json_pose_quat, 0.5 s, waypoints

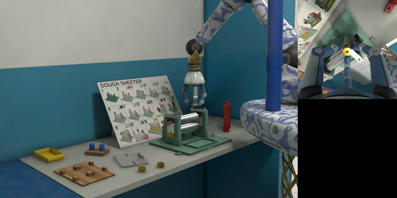R 290 324 152, 1 1 -100, -67 -74 -1, 34, tips 0 -25 147, 22 12 146, -21 12 146. Base. Camera -1122 774 407, 97 -17 -15, -18 -98 -3
{"arm": {"position": [0.290, 0.324, 0.152], "rotation": [0.007, -0.932, 0.362, -0.002], "gripper": 0.034, "thumb": [0.000, -0.025, 0.147], "index": [0.022, 0.012, 0.146], "middle": [-0.021, 0.012, 0.146]}, "base": [0.000, 0.000, 0.000]}

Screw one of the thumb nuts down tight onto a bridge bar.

{"arm": {"rotation": [0.006, -0.918, 0.396, -0.002], "gripper": 0.021, "thumb": [0.000, -0.017, 0.147], "index": [0.015, 0.009, 0.147], "middle": [-0.016, 0.009, 0.146]}}
